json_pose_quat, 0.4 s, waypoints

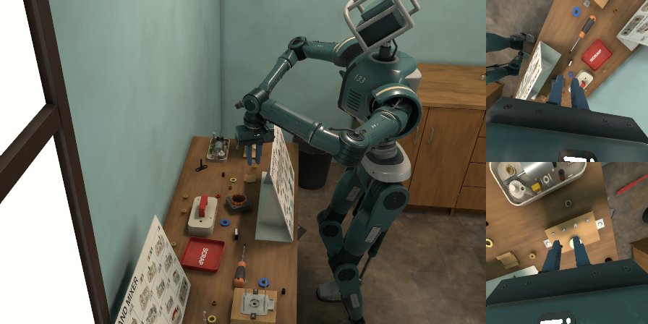R 442 -299 83, 11 -5 -99, -32 -95 1, 24. L 500 296 371, 0 -1 -100, 98 18 0, 16. Base. Camera 654 1619 1275, -8 -82 -56, -100 8 2
{"right": {"position": [0.442, -0.299, 0.083], "rotation": [0.017, 0.985, -0.160, 0.058], "gripper": 0.024}, "left": {"position": [0.500, 0.296, 0.371], "rotation": [0.002, 0.640, 0.768, -0.002], "gripper": 0.016}, "base": [0.000, 0.000, 0.000]}

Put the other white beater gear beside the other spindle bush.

{"right": {"position": [0.413, -0.305, 0.069], "rotation": [0.002, 0.998, 0.008, 0.065]}}
